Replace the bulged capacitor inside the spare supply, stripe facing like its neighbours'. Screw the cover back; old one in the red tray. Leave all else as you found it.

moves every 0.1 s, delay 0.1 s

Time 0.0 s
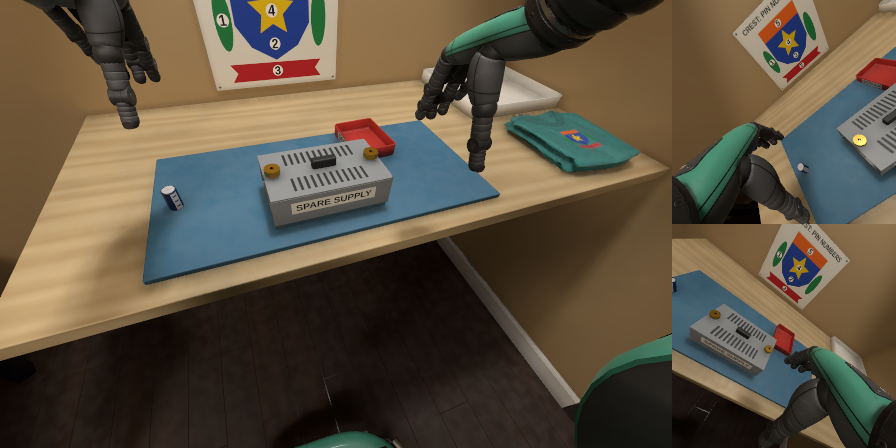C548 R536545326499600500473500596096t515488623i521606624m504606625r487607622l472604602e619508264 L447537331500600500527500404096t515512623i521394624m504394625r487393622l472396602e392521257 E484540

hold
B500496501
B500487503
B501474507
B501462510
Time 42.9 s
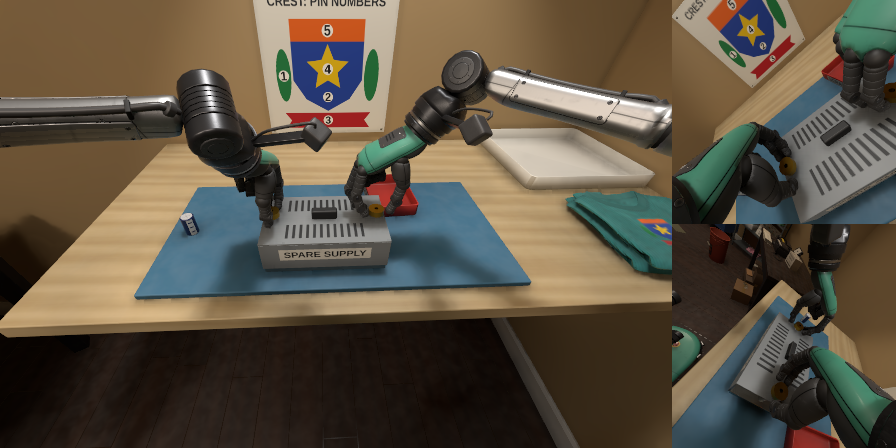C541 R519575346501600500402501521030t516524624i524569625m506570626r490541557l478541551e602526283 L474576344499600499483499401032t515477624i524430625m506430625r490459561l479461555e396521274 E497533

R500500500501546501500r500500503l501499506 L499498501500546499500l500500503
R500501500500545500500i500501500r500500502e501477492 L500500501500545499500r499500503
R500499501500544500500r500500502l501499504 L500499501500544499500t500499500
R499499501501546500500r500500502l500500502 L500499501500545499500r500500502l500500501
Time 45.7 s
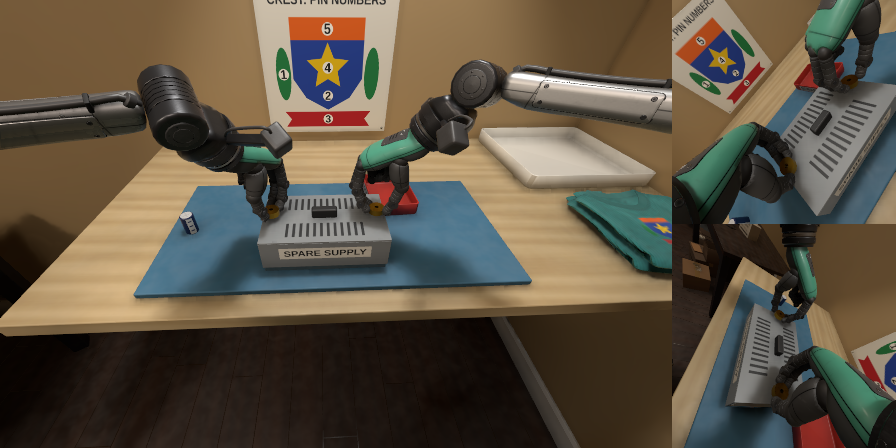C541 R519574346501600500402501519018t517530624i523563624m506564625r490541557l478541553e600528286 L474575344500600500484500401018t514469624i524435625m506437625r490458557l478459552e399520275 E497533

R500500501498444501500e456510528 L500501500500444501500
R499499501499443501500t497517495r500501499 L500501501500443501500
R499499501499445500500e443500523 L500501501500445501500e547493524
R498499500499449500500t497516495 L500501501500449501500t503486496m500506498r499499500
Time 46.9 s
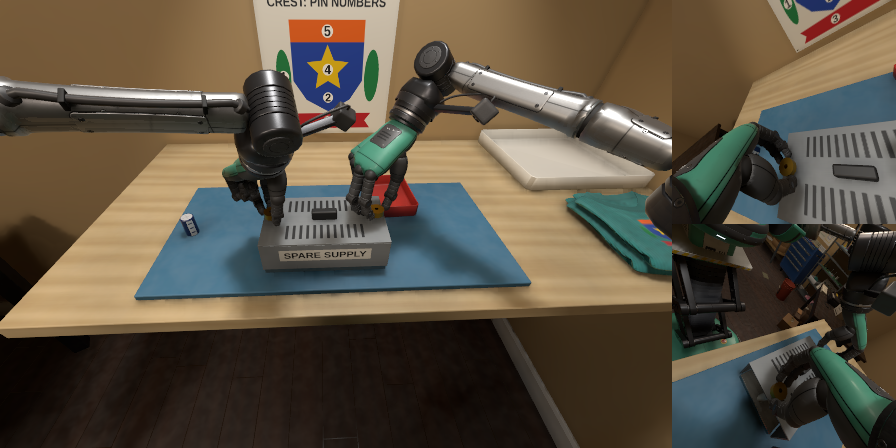C541 R519575346501600500406501465027t517526625i523567625m506568626r490542556l478541551e592531291 L474576345499600499538500408026t515474624i523431625m505434625r491458556l478458551e406517280 E497533

R500499499501555501500t499498500i500502501r500500505l500499504 L500499499501554499500l500502504
R500499499501551501500t499499500r500500503l500499503e526480477 L499498500501551499500r500500504l501502506e472513481
R500499500501548501500i500499500r500500502l500500502 L499498501501548499500i500499500m501500500r500500502
R500499500501545501500r500500502e506474487 L500498501501545499500r500500502l501500504
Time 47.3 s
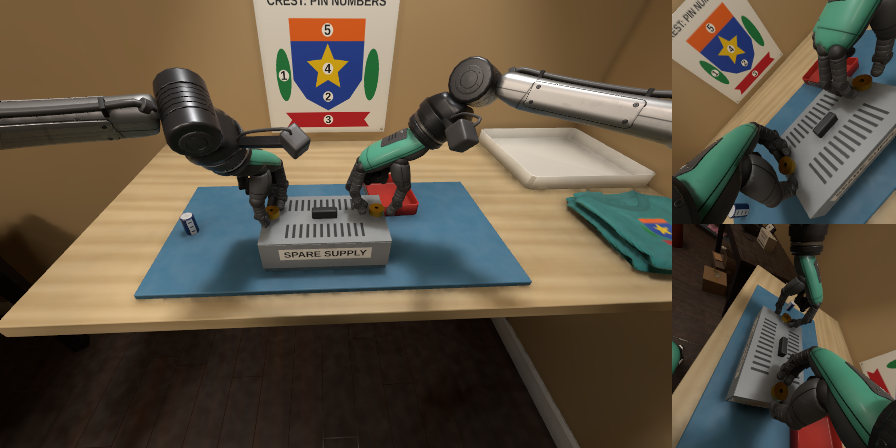C541 R519575346501600500409501541032t516523625i524571626m506571626r490541562l478540555e604523281 L474576344499600499462499407032t515477624i523430625m506430625r490459562l478461557e395522272 E497533

R500500500500544501500r500500502l501500502 L500499501501544499500r500500502l500500502
R500500501500545500500r500500502 L500499501501544499500r500500502
R499499501501546500500r500500502l500500502 L500499501500545499500r500500502
R499499501501548500500l500500502 L500499501500548500500
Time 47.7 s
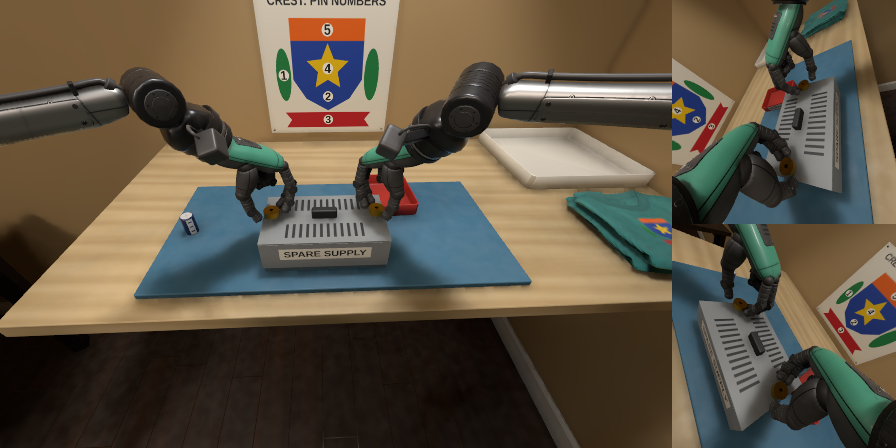C541 R519574346500600499453501588032t515523625i524570626m506571626r490541564l479539558e602513280 L474575344499600500414499450032t515477624i523429625m506430625r490459565l478461559e395529274 E497533

R500499501501552500500r500499501 L500499501501552500500
R500499500500556500500r500499501 L500500501501555500500
R499499500500557500500e453488521 L500500501500556500500
R499499500500556499500t500505500i500495500m500495500 L501500501500556501500t500497500i500503500m500503500
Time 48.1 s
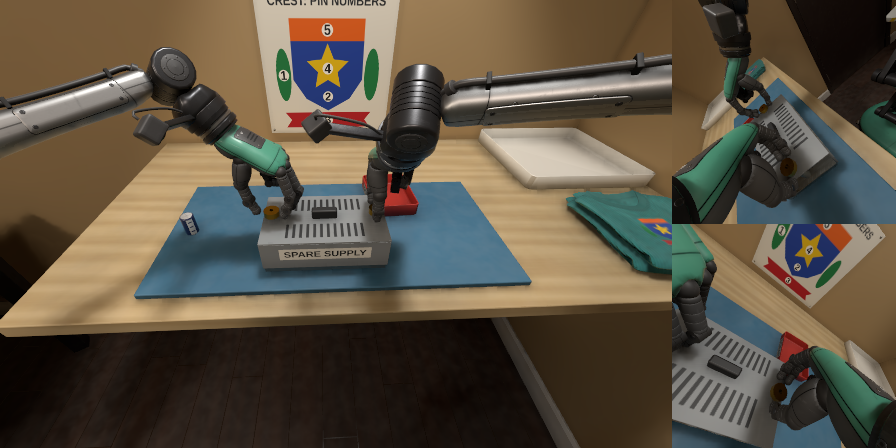C541 R519574346499600500528501596032t515523625i524570626m506571626r490540566l479539559e586508287 L474575345500600500403500525032t515477624i523429625m506430625r490459566l478461559e410534286 E497533

R499499499500553499500t500506500i500494500m500494500e451499518 L501500500501553501500t500496500i500504500
R499500498500544499500i500494500m500494500 L501501500501544501500t500496500m500504500
R499500498499525499500t500502499i500498499m500498499 L500499500500524501500t500496500i500504500m500504500
Rt500506498i500497499m500497498r500500499 L500499500500508502500t500497500i500504500
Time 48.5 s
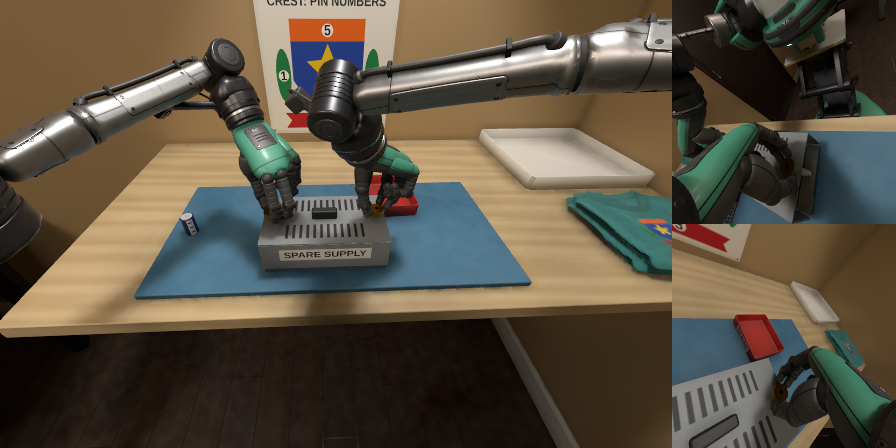C541 R519574346500600501583500556022t515528625i524564626m506566626r490540566l479539559e571509293 L475575344501600500442501581025t515473624i523433625m506434625r490459566l478461559e429534293 E497533

Rt501512496i499495498m500494497r500500497l500500497 Lt500501500i500504500m500503500
R499499499500500500500t501516495i499492498m500491497l501500497 Lt500496499i500501500m500501500
Rt501515496r500500497 Lt501489497i499503499m500503499r500500498l501499498
R500499499500499500500t501514496r500500497l501501498 L499500500500499500500t502483495i499506497m499506497r500500497
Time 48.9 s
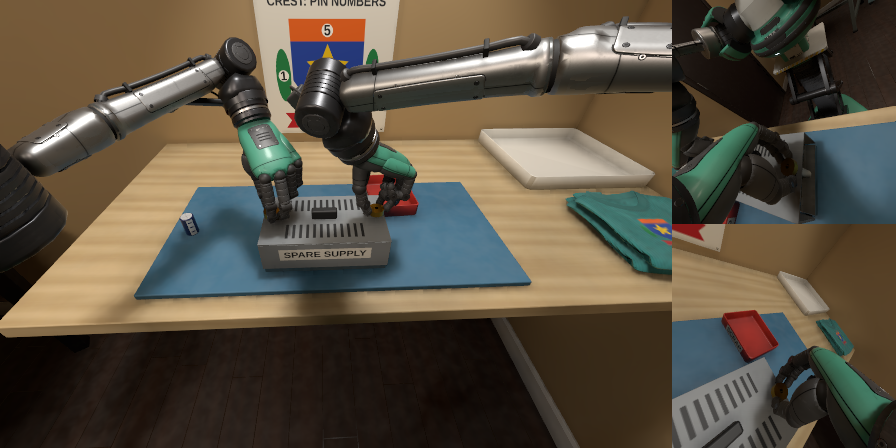C541 R519575346500600500584500554019t515531623i524563625m506565625r490540563l479539557e571509293 L474575345500600500444500583022t515472624i524435625m506436625r490459566l478461559e429534293 E497533

R500499499500496500500l500500498 L499499499500496500500t502485496i499507498l501500497
R500499500500490500500r500500497l500500498 L500499499501490500500t501485496i499508498m500508497r500500497l500500498e487498497
R500499500500477500500r500500497l500500498e518495493 L500499499501477500500r500500497l500500498
R501500499500464500500 L500499499500463500500l500500498
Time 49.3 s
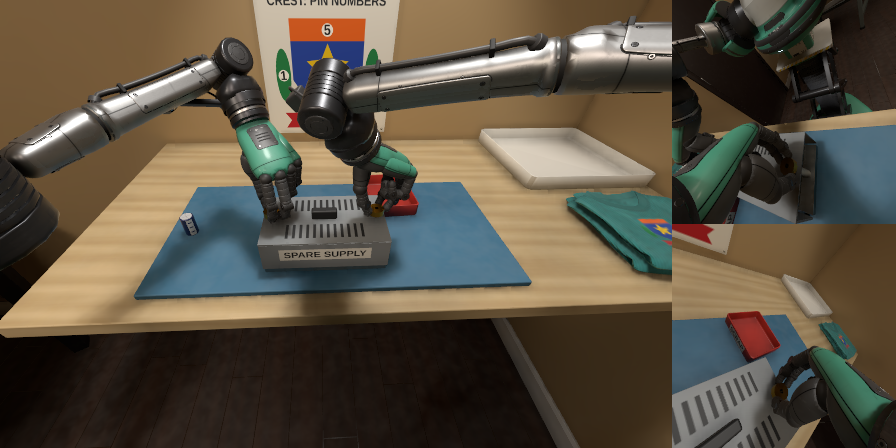C541 R519575346500600500578500563018t516531624i524562625m506565625r490540560l479540554e575508292 L474575345499600500435499576019t515470624i524436625m506436624r490459562l479460556e423534292 E497533

R501500500499453500500t500511497i499496499m500494498r500501498l500501498e541500485 L499499499499452499500r500500497l501499498e450503478
R501500500499447500500t499509498i499497499m500495498l500501498 L499499499500446499500
R502500500499445500500t499512497i499496499m500494498r499501498e547511480 L500499499500444499500t503485496r500499497l500499498
R502501500499445500500t499514496m500494497r499501499l500501499 L500500499500445499500
